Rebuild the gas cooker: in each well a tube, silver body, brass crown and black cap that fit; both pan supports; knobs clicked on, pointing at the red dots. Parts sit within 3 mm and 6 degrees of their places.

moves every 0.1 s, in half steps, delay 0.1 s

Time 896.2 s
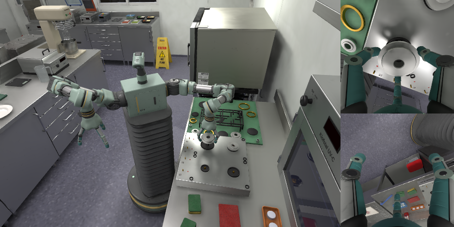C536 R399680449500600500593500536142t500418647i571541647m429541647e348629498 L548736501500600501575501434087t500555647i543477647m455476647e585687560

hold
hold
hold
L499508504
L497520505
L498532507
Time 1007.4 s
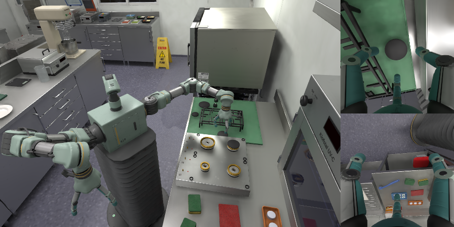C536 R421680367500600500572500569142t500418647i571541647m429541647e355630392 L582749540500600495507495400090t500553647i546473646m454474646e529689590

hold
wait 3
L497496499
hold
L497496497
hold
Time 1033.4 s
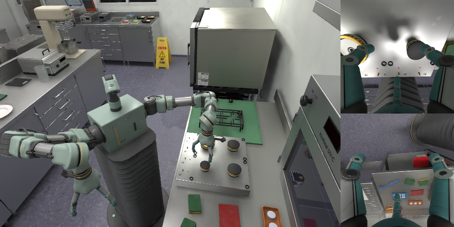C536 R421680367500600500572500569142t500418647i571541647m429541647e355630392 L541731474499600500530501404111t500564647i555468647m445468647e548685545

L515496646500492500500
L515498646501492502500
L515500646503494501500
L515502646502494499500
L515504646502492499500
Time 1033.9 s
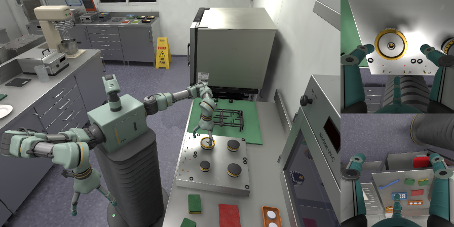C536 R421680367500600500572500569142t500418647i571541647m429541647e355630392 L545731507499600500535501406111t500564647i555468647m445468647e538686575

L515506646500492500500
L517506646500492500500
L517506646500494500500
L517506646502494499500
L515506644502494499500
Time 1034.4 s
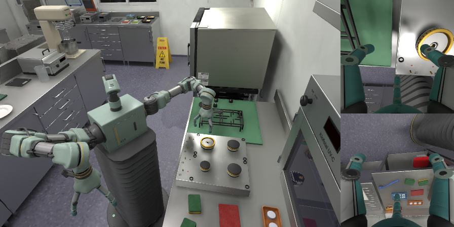C536 R421680367500600500572500569142t500418647i571541647m429541647e355630392 L548732534499600500539500408111t500564647i555468647m445468647e520688599

L515508644502492499500
L515508644501492497500e409504565
L515508644499492498500
L515510644499492498500
L515510644
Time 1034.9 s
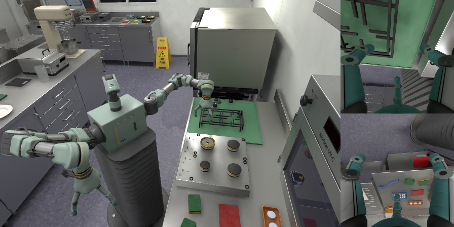C536 R421680367500600500572500569142t500418647i571541647m429541647e355630392 L552734564499600499544500410111t500564647i555468647m445468647e500688613

L515512646502494499500e440488528
L515512646502494499500e447494523
L515514644502492499500
L515514644501492497500
L515516644502492499500
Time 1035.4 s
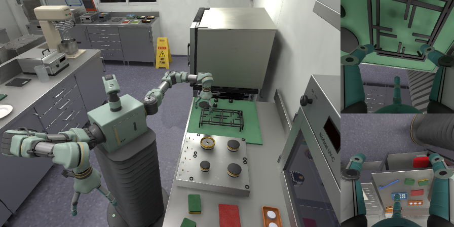C536 R421680367500600500572500569142t500418647i571541647m429541647e355629392 L556737593499600499548500412111t500564647i555468647m445468647e489686618

L515518644502492499500e490500503
L514520641
L514526636501494497500
L512530622
L510534602
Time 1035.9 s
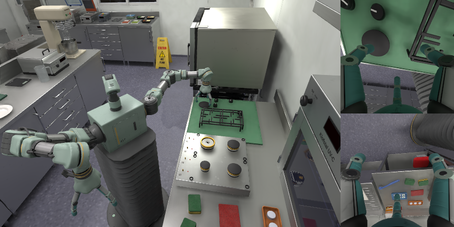C536 R421680367500600500572500569142t500418647i571541647m429541647e355630392 L559743623499600499553500415111t500564647i555468647m445468647e490686617

L505534576
L503532547
L500524525
hold
L499504503
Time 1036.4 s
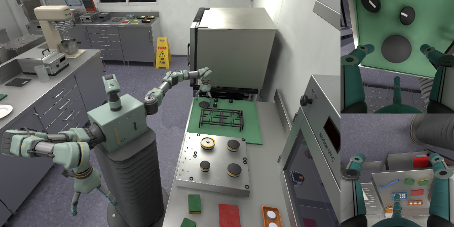C536 R421680367500600500572500569142t500418647i571541647m429541647e355630392 L560750636500600500553500415111t500564647i555468647m445468647e493689616

hold
hold
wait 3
L495496497
hold
hold
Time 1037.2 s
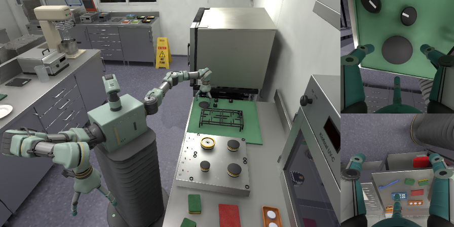C536 R421680367500600500572500569142t500418647i571541647m429541647e355630392 L560750635500600500553500415111t500564647i555468647m445468647e493689616

hold
hold
L498508501
L496520501
L496532501e504526499
L496538501500498500500
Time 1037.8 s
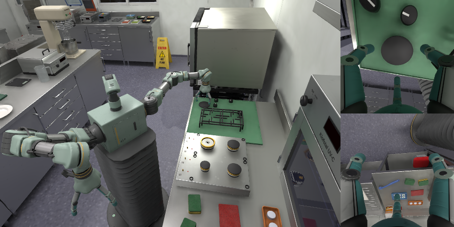C536 R421680367500600500572500569142t500418647i571541647m429541647e355630392 L560754636500600500553500415111t500564647i555468647m445468647e493690616

L496538501
L498536501
L497532499
L497526499
L497520499
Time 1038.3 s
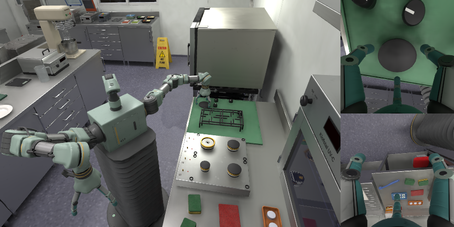C536 R421680367500600500572500569142t500418647i571541647m429541647e355629391 L560761636500600500554500416111t500564647i555468647m445468647e493695616

L496514501
hold
L498502501
hold
hold
Lt500494500i497501500m503502500
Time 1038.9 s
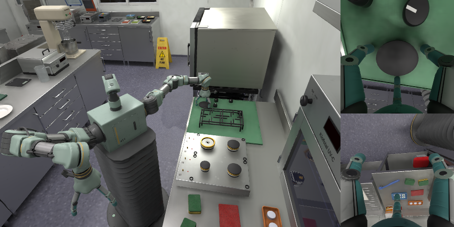C536 R421680367500600500572500569142t500418647i571541647m429541647e355629391 L560763636500600500554500416111t500564647i555468647m445468647e493696616

Lt500488500i490505500m510506500
Li490506500
Lt500498500i495503500m506503500
Lt500486499i479512498m521512498
Lt500471495i461523490m538522490
L496496501t500460489i450529480m549528480
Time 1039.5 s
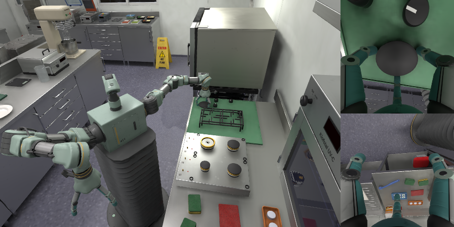C536 R421680367500600500572500569142t500418647i571541647m429541647e355629391 L560763636500600500554500416090t500553647i547473647m454474646e493696616

L497480499i453527481m546527481
L497460497t500468493i460523487m539523487
L496432487t500475496i468519492m531519492e494470506
L493412473t500483498i477514496m522514496e488460508
L490404442t500490500i486509499m513509499e481458506
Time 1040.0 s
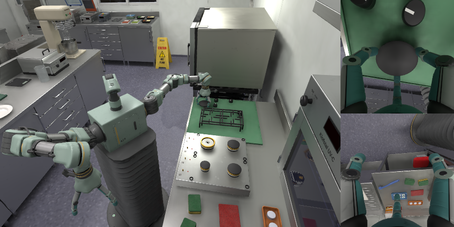C536 R421680367500600500572500569142t500418647i571541647m429541647e355630392 L560757635500600500554500416088t500552646i546473647m455474647e492692617

L490408415t500495500i492506500m508505500e477462507
L488422390t500495500i494505500m507504500e479474507
L487438376t500491499i489507499m511506499
L485452368t500484498i481511497m519511497
L484460364t500481497i476514496m523514495
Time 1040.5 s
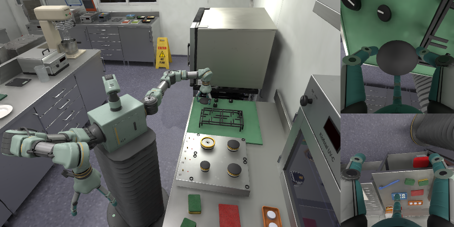C536 R421680367500600500572500569142t500418647i571541647m429541647e355630392 L558740613500600501554500416090t500553647i547473647m455474647e488686618

L483468363t500482498i477514497m522514496
L483472361t500485498i481512497m519512497e532504488
L484476360t500488499i484510498m516510498e539512485
L484478360t500489499i487509498m514508498e550516480
L485478362t500490500i488508499m512508499
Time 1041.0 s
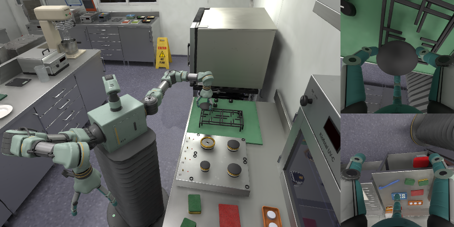C536 R421680367500600500572500569142t500418647i571541647m429541647e355630392 L556735584500600501554500416090t500553647i546473647m455474647e494687616

L484480360t500491500m512507499
L484482360t500490499m512508499
L484484360t500486499i484510498m516510498
L484486360t500483498i481511497m519511497
L483486361t500484498
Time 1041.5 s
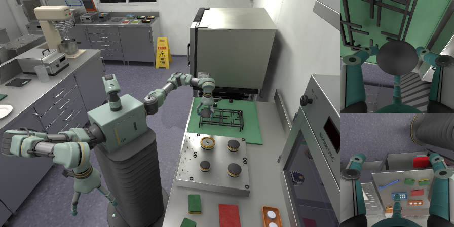C536 R421680367500600500572500569142t500418647i571541647m429541647e355630392 L553733555500600501554500416090t500553647i547474647m455474647e509688608

L484488360m518511497
L483488361t500487499i484510498m516511498
L484490358t500488499i485509499m514510498
L483492361t500489499i487509499m513509498
L484496364t500490499i487508499
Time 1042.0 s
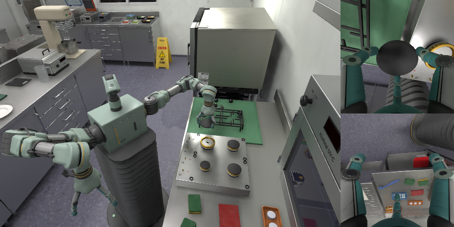C536 R421680367500600500572500569142t500418647i571541647m429541647e355630392 L551731526500600500554500416090t500553647i546473647m455474647e528687591

L484498373t500489499m512508499e573494393
L487502389i486509499m513508499e559494403
L489506407t500487499m514509498
L490512436
L492514461
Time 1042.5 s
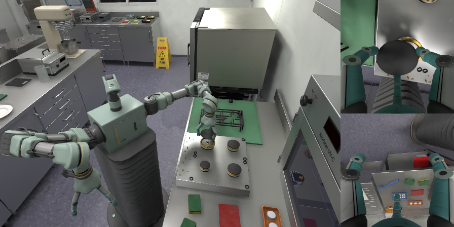C536 R421680367500600500572500569142t500418647i571541647m429541647e355630392 L549733504500600501554501416090t500553647i546474647m455474647e540687572

L494508481
hold
L497498499
hold
hold
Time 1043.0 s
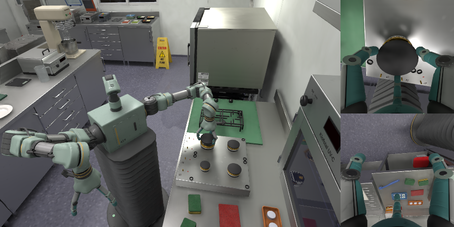C536 R421680367500600500572500569142t500418647i571541647m429541647e355630392 L548735501500600500554500416090t500553647i547474647m455474647e541687570

hold
L498506501
L498516501
L498524501
L498522501
L498518501
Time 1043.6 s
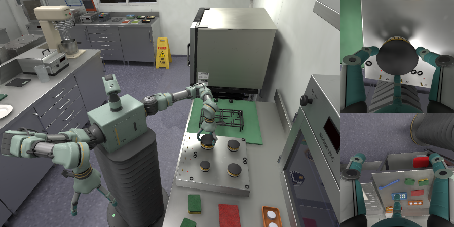C536 R421680367500600500572500569142t500418647i571541647m429541647e355630392 L548738501500600500554500416090t500553647i547474647m455474647e541689570

L499512503
hold
L496500501
hold
hold
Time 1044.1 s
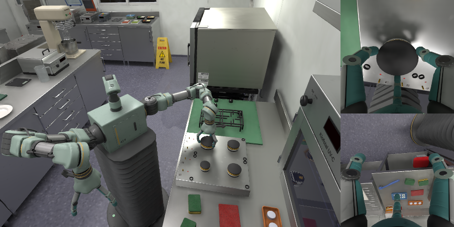C536 R421680367500600500572500569142t500418647i571541647m429541647e355630392 L548741501500600500554500416090t500553647i547474647m455475647e541689571

L498496501
hold
Lt500494500i493505500m507505500
Lt500501500i500500501m501500500
Lt500502500i501499500m499499500
Lt500502500i502499500m498499500
Lt500503500i503498500m497498500
Lt500506500i506497500m493496500
Li504497500
Lm496497500
Lt500501500i501499499
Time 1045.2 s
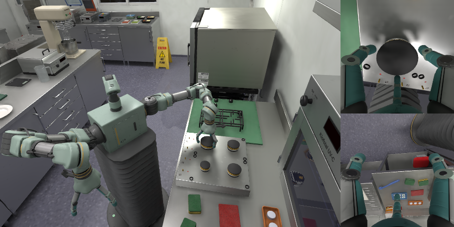C536 R421680367500600500572500569142t500418647i571541647m429541647e355630392 L548741501500600500554500416106t500561647i553470647m447469647e541689571

hold
L498496501
L498494501
L499482503
L500466506
L510456524500496500500
L525456551500492500500
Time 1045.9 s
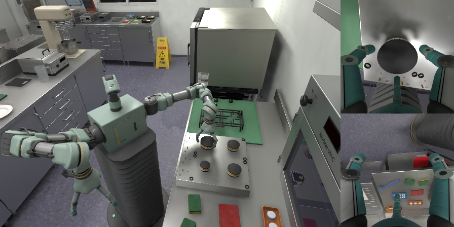C536 R421680367500600500572500569142t500418647i571541647m429541647e355630392 L549738501500600500554500416107t500561647i553469646m447469647e540688571

L543464581499484498500
L555476606499474498500
L564484620499464498500
L566492628499458498500
L569496629499456498500
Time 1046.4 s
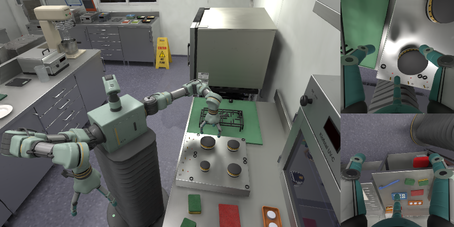C536 R421680367500600500572500569142t500418647i571541647m429541647e355630392 L559732520501600500567499425107t500561647i553469646m447469647e532688586

L569500629499456498500
L568502627499456498500
L566504628499458498500
L566504628499458498500
L569506629501458497500
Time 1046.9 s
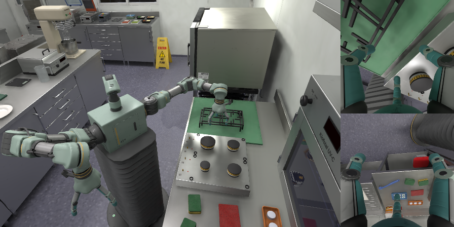C536 R421680367500600500572500569142t500418647i571541647m429541647e355630392 L575733549501600499588498452107t500561647i553469646m447469647e523688596

L568508625501458497500
L564512622501458497500e497504505
L556514610501464497500e503504501
L549518594501476497500e507506496
L536520573501486497500e508504493
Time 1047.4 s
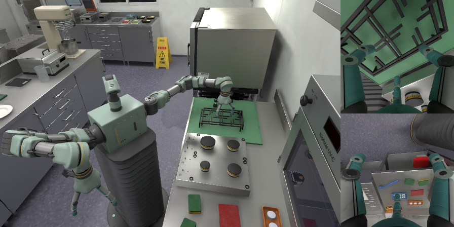C536 R421680367500600500572500569142t500418647i571541647m429541647e355630392 L587736571502600499597498476107t500561647i553469646m447469647e521688598

L524524547
L510520526
L504510511
hold
hold
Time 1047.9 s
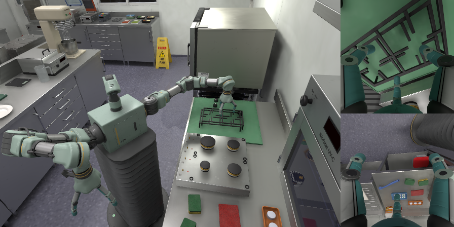C536 R421680367500600500572500569142t500418647i571541647m429541647e355630392 L592740579503600500598497480107t500561647i553469646m447469647e522689597

hold
L497500497t500499500i499500500
L499502496m501500500
L499502496497502499500
hold
hold
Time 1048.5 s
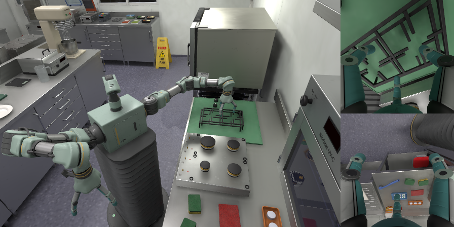C536 R421680367500600500572500569142t500418647i571541647m429541647e355630392 L592741579503600499598497480106t500561647i553469646m448469647e522689597

L496496499500500500500
hold
hold
hold
L494496502500474500500
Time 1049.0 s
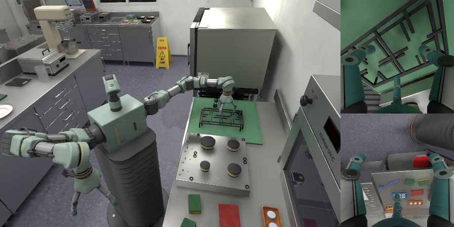C536 R421680367500600500572500569142t500418647i571541647m429541647e355630392 L592741579503600499598497479105t500561647i553469646m448469647e522689597

L488496502500448500500
L486494502500426500500
L486494502500418500500
L490494501500416500500
L490496501500414500500
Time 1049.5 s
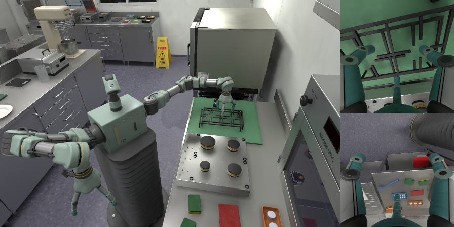C536 R421680367500600500572500569142t500418647i571541647m429541647e355630392 L590741579503600501595497531105t500561647i553469646m448469647e521689598

L490496501500414500500
L490496501500414500500
Re504498499 L490494501500414500500e502508499
L490494501500414500500
L490494501500412500500
